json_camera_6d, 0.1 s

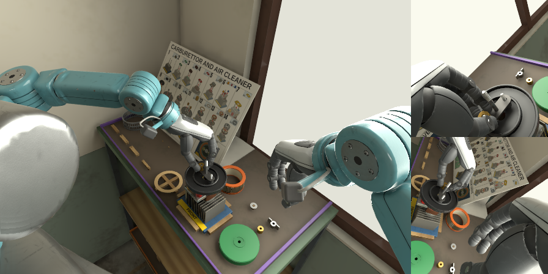R 133 94 448, -4 77 64, -16 -64 75, 23, tips 15 28 124, 23 65 125, 7 65 126. L -12 67 628, 8 88 46, -96 20 -21, 6, tips 20 -38 123, 24 -58 124, 6 -59 124. Base. Camera 620, 4 -77 -64
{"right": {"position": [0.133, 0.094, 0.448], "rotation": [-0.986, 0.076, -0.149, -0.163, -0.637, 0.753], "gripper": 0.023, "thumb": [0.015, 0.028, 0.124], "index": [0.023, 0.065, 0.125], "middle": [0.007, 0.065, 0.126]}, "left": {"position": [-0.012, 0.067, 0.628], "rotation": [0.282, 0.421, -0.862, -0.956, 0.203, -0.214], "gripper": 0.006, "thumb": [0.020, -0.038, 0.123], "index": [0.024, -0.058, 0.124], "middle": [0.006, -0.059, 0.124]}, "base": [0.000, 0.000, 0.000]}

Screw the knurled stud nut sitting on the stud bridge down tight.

{"right": {"position": [0.134, 0.095, 0.448], "rotation": [-0.986, 0.075, -0.150, -0.163, -0.637, 0.753], "gripper": 0.023, "thumb": [0.015, 0.028, 0.124], "index": [0.023, 0.065, 0.125], "middle": [0.007, 0.065, 0.126]}, "left": {"position": [-0.012, 0.067, 0.629], "rotation": [0.290, 0.420, -0.860, -0.953, 0.208, -0.220], "gripper": 0.000, "thumb": [0.017, -0.043, 0.121], "index": [0.024, -0.057, 0.123], "middle": [0.006, -0.057, 0.123]}, "base": [0.000, 0.000, 0.000]}
